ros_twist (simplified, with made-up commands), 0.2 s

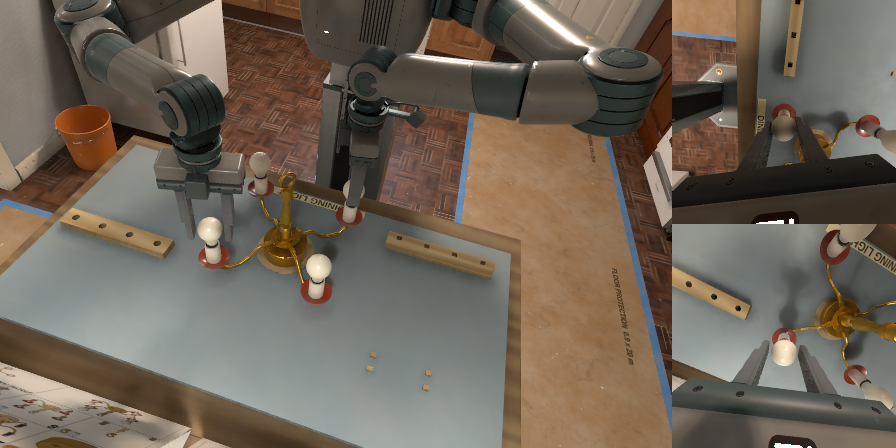R 646 -102 134, 1 0 -100, -31 95 0, 54. L 443 108 136, 0 0 -100, 97 26 0, 42. Base. Camera 1111 212 757, -67 -13 -73, -30 95 10

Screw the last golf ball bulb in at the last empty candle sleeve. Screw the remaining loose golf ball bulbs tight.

right_twist: {linear: {x: 0.000, y: 0.002, z: 0.002}, angular: {x: 0.00, y: 0.00, z: 2.08}}
right_gripper: {position: 0.054}
left_twist: {linear: {x: 0.000, y: 0.000, z: 0.000}, angular: {x: 0.00, y: 0.00, z: -2.10}}
left_gripper: {position: 0.036}
cmd_vel: {linear: {x: 0.000, y: 0.000}, angular: {z: 0.00}}
